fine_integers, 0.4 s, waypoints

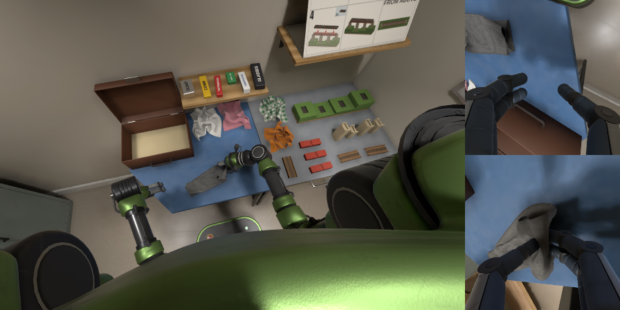R 414 -59 52, 11 37 -92, -27 -88 -38, 6, tips 0 -12 143, 12 11 146, -12 11 145. L 370 270 86, 26 -36 -89, -17 89 -41, 42, tips 0 30 145, 12 -29 147, -12 -29 146. Base. Camera 90 -14 939, 40 -10 -91, -24 -97 0
41448,-5869,5174,-27194,4101,-820,579,0,-1204,14342,1152,1051,14554,-1152,1118,14548,36970,26959,8624,-3304,28396,-5884,4178,0,3009,14540,1152,-2885,14659,-1151,-2873,14643,0,0,0

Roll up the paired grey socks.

41198,-7680,3012,-26646,4627,-1039,0,0,372,13591,1151,-184,13936,-1151,-236,13961,36976,26956,8621,-3305,28397,-5890,4149,0,2973,14542,1151,-2872,14698,-1151,-2821,14688,-1,-2,0
